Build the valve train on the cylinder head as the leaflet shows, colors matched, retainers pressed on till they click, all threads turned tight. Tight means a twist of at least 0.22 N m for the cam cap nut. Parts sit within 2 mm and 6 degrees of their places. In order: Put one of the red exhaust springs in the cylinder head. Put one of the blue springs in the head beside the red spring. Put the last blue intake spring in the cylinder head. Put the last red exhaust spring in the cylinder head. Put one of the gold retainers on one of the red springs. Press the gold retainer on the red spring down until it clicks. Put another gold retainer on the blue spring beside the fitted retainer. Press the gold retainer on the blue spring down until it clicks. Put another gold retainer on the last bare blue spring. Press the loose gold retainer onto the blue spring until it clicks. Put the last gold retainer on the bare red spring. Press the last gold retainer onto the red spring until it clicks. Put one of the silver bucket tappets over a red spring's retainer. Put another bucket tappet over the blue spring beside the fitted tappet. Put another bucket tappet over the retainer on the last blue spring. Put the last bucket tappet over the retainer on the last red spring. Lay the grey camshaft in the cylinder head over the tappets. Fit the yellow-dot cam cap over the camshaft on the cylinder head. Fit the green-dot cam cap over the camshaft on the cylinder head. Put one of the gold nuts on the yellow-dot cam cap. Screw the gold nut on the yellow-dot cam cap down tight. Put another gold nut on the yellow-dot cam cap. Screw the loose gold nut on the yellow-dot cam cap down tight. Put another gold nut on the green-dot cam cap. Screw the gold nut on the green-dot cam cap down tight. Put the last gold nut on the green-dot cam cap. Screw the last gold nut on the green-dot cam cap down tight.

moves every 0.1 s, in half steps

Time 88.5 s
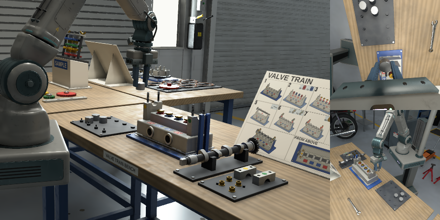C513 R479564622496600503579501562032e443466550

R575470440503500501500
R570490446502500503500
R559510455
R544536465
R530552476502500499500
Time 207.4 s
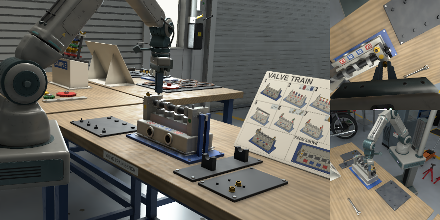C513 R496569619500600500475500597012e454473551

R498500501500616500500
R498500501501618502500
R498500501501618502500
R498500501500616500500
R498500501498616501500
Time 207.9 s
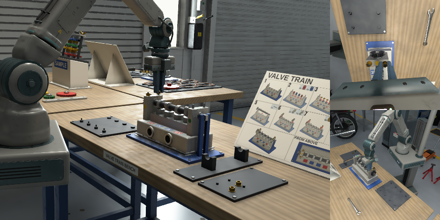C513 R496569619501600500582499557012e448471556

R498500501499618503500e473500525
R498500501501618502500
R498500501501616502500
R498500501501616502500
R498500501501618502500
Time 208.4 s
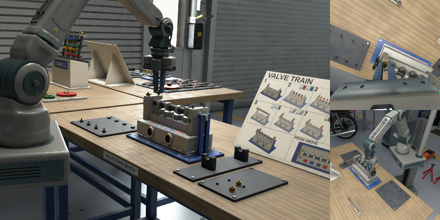C513 R496569619501600500588499452012e441471561

R498500501499618503500
R498500501499616503500
R498500501501616502500
R498500501501616502500
R498500501501618502500e476508525
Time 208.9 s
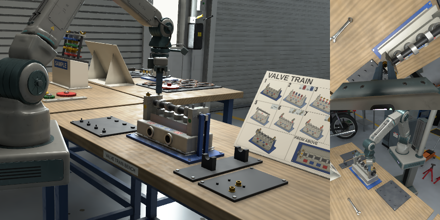C513 R496569619500600499507499400012e436472567

R498500501501618502500
R499500503501616502500
R499500503501616502500
R499500503501618502500
R499500503501614502500
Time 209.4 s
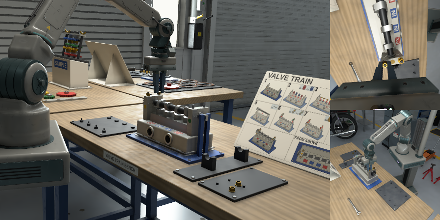C513 R496569619500600500414500450012e429474573

R499500503501598502500
R499500503501578502500e482512524
R499500503501552502500
R499500503500528500511
R499500503500512500500
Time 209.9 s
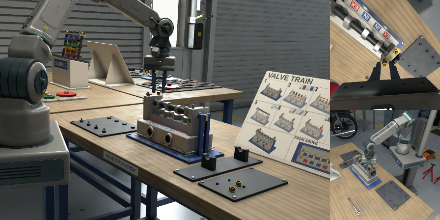C513 R496569619500600500401500511023e425477578

hold
hold
hold
R502500499
hold
hold
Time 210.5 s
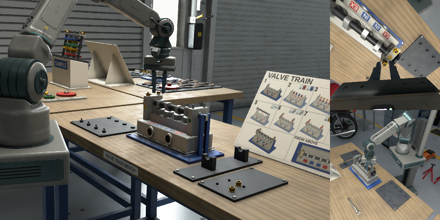C513 R496569619500600500401500512023e425477578

hold
R499500498500450500500
R499500498500402500500
R502500499502384499500
R500500500502382499500
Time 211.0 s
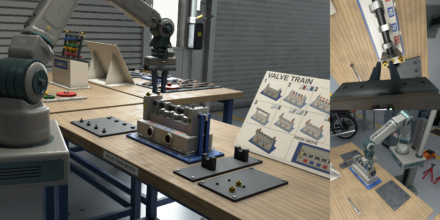C513 R496570619500600500416500446023e429475574

R500498500499382498500
R500498500501384497500
R498500501502384499500
R499500498500384500500
R500500500500382500500
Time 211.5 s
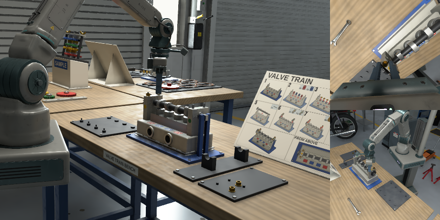C513 R496569619500600500511500401023e435472567

R500500500502382499500
R500500500501384497500
R499498498499384498500
R500500500500384500500e518500484
R502500499500382500500
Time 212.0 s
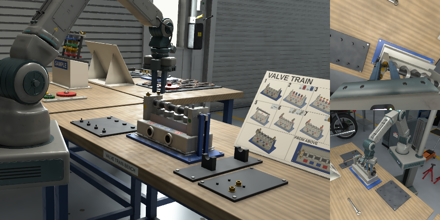C513 R496570619500600500594500466023e441471562

R500500500499382498500
R500498500501384497500
R499500498502384499500
R499500498500384500500
R502500499500384500500
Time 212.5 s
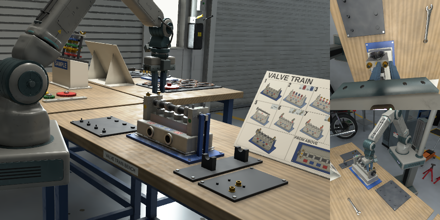C513 R496569619500600500572500569023e447471556

R502500499500382500500
R501500497500382500500
R500500500500386500500
R500500500502402499500
R500500500502422499500e511502491
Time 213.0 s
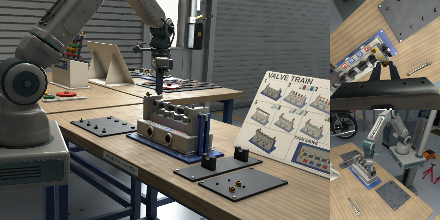C513 R496569619500600500479499598023e454473551

R500500500500448500500
R498500501500472500477
R500500500500490500500
R500500500500498500500
R498500501
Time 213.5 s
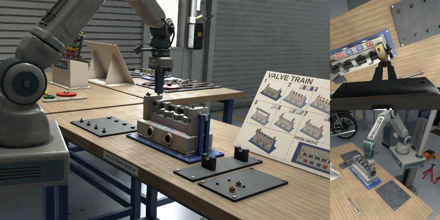C513 R496569619500600500461500592012e455473550

hold
hold
R498500501500550500500
R498500501500598500500
R498500501500614500500
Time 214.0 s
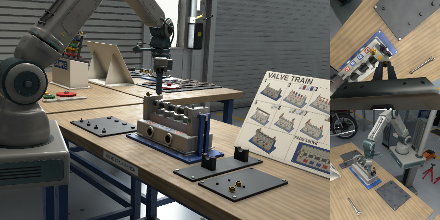C513 R496570619500600500507500600012e453472552

R498500501501616502500
R498500501501618502500
R498500501500618500500
R498500501500618500500
R498500501501618502500
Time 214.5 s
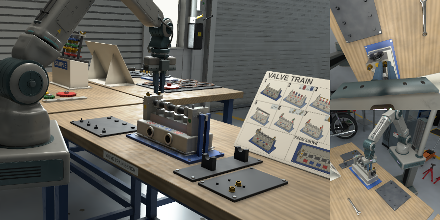C513 R496570619501600500593499538012e446471557

R498500501501616502500
R498500501499616503500e473500525
R498500501499618503500
R499500503501618502500
R499500503501616502500
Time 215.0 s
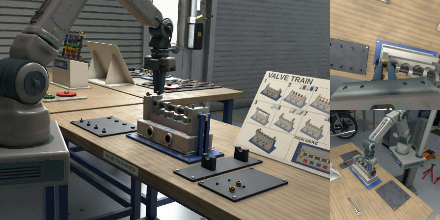C513 R496570619501600500575499434012e440471563

R499500503501616502500
R499500503501618502500
R499500503501618502500
R499500503501616502500
R499500503501616502500
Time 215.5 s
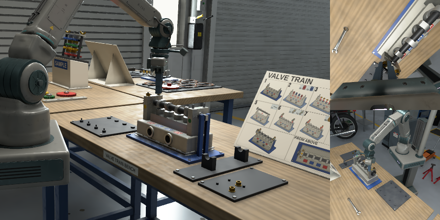C513 R496570619501600499474500403012e434472568

R499500503501616502500e474510526
R499500503501618502500
R499500503501618502500
R499500503501614502500
R499500503501598502500
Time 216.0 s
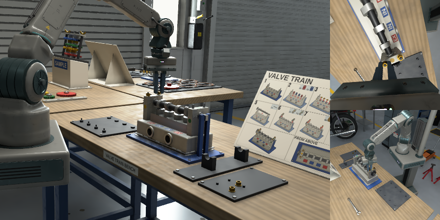C513 R496570619500600500402500478012e428475575

R499500503501578502500
R499500503501552502500
R499500503501528502511
R499500503500512500500
hold
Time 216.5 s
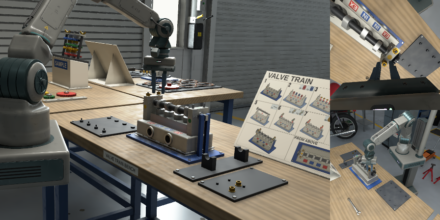C513 R496570619500600500401500513023e425477577

R502500496
hold
hold
hold
R500500500500450500500
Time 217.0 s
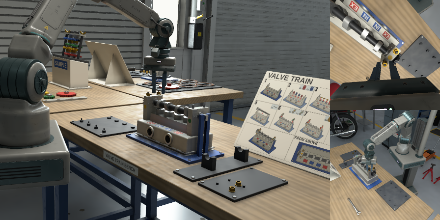C513 R496570619500600500400500508023e426477577

R500500500500400500500
R502498499500384500500
R499498498500384500500
R500500500502384499500e518490479
R500500500502382499500
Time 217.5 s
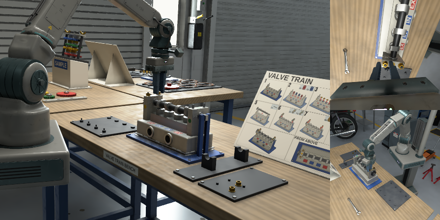C513 R496570619500600500447500415023e432473571

R500500500499382498500
R499500498499384498500
R498498501502384499500
R498498501502382499500
R500500500500382500500
